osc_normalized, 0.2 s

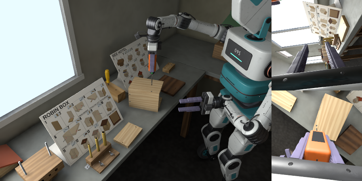R 576 -136 329, -1 0 -100, -37 -93 0, 42. L 468 66 187, 99 -13 0, 0 0 -100, 50. Base. Camera 922 884 985, -19 -77 -61, -97 24 -1

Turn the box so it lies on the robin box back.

[0.000, 0.000, 0.000, 0.000, 0.000, 0.000, 0.50, 0.000, 0.000, 0.000, 0.000, 0.000, 0.000, 0.22, 0.000, 0.000, -0.009]
